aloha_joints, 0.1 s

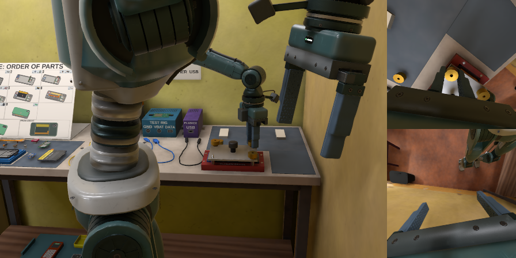R joints 12 133 -15 141 127 -68 28, 224 -331 337, -17 2 -98, -1 100 2, 110. L joints 41 63 -68 100 65 -72 -138, 397 340 51, 0 0 -100, 8 -100 0, 27. Torso joints 505. Base. Camera 1 -751 500, 18 93 -33, 98 -20 -3
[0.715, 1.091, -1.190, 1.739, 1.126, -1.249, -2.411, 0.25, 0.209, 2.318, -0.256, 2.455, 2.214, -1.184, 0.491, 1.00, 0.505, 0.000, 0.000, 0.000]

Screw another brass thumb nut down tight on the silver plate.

[0.716, 1.091, -1.192, 1.739, 1.126, -1.248, -2.427, 0.38, 0.209, 2.318, -0.256, 2.455, 2.214, -1.185, 0.491, 1.00, 0.505, 0.000, 0.000, 0.000]
